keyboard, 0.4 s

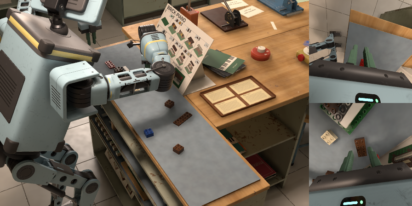R -34 1122 1629, 0 100 0, 7 0 100, 40. L -330 1098 1859, 0 100 0, 87 0 49, 18. Base. Camera 1993, 0 63 78, 100 0 0

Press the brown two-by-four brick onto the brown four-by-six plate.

R> d4 f15 s1 e1
